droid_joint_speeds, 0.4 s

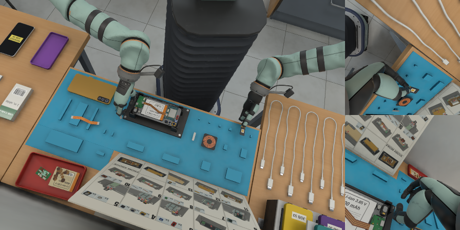R joints 8 61 -38 128 38 -99 129, 365 -317 64, 9 7 -99, 79 -62 3, 6, tips 14 26 90, 15 53 92, 6 36 62. L joints 69 39 -117 109 0 -61 -43, 431 65 40, 86 -51 -6, 9 4 99, 0, tips 14 -35 104, 15 -44 105, 5 -38 52. Torso joints 302. Base. Camera 647 -244 724, -36 10 -93, 7 99 8

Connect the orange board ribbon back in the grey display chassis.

[-0.26, 0.75, 0.17, -0.37, -0.17, 1.48, -0.60, 0.93, 0.000, 0.002, 0.002, 0.000, -0.003, 0.000, 0.000, 0.000, 0.000, 0.00, 0.00, 0.00, 0.00, 0.00, 0.00, 0.00, 1.00, 0.000, 0.000, 0.000, 0.000, 0.000, 0.000, 0.000, 0.000, 0.000, -0.001, 0.000, 0.000, 0.000]
